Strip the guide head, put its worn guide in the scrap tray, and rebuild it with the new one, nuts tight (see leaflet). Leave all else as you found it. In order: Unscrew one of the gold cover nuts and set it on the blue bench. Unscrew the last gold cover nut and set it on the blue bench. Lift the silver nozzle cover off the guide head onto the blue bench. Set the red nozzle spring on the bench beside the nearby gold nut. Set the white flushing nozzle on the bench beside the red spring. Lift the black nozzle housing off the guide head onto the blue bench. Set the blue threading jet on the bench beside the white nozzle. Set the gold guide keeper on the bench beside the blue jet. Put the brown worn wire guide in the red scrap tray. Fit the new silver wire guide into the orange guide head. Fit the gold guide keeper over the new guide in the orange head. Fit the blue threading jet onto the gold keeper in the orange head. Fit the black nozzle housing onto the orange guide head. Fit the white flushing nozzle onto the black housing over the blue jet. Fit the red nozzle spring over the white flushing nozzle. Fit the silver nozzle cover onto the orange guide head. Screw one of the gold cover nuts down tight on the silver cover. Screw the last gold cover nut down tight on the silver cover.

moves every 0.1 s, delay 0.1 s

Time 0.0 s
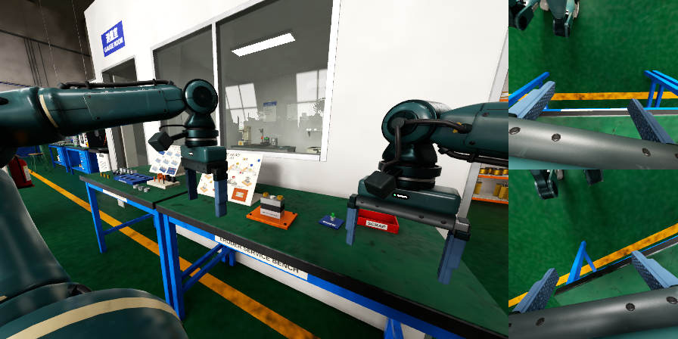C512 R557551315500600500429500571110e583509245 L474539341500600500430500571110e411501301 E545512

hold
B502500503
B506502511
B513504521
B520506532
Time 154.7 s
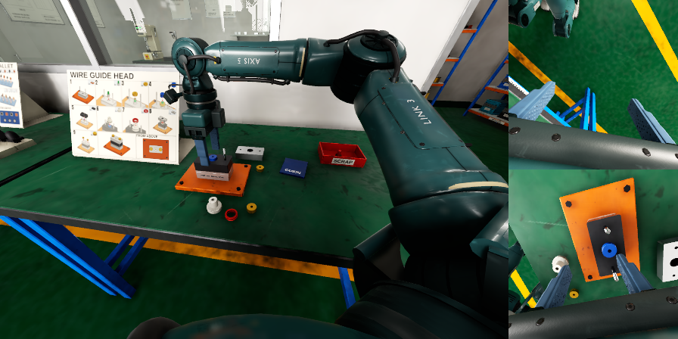C537 R472560346500600500515500599064e545510333 L387531238501600500412500453110e406492167 E472537

R506502451
R505510458
R504523471e502501500
R503533483
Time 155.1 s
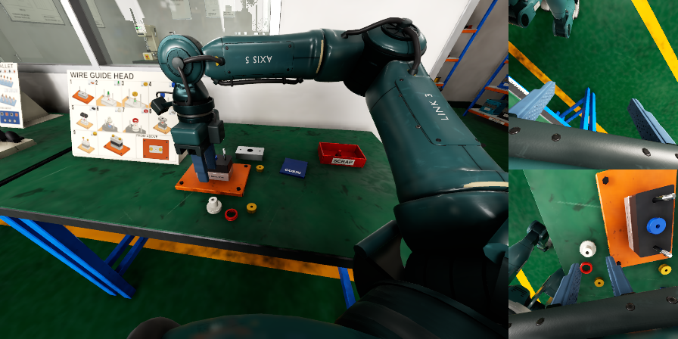C537 R474562327499600501515499599039e549507332 L387531238501600500412500453110e406492167 E472537

R501534492
R501529497
R500516500
R500506500
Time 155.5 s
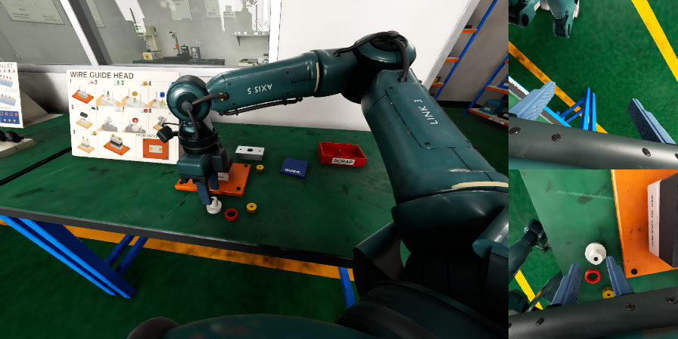C537 R475575324500600501515500599039e549510333 L387530238500600500412500453110e406492167 E472537

hold
hold
R500509503
R500518505
R500519504
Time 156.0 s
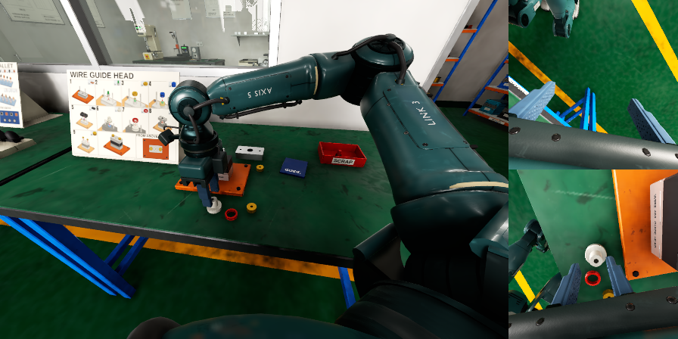C537 R475576325499600501515500599039e549512334 L387530238500600500412500453110e406492167 E472537

R500514501
hold
R500503500
hold
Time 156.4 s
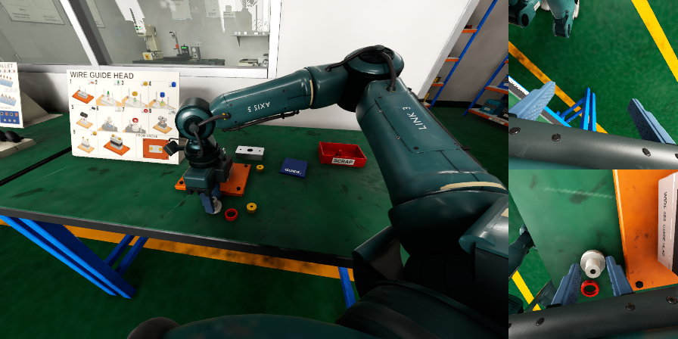C537 R475582326500600500515500599039e548515335 L387530238500600500412500453110e406492167 E472537

R500500500500500500461
hold
hold
hold
hold
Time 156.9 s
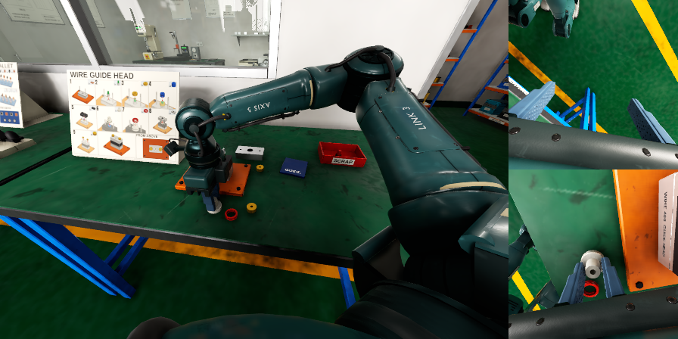C537 R475582326500600500515500599021e548515335 L387530238500600500412500453110e406492167 E472537

hold
hold
hold
R500482501
R499463502
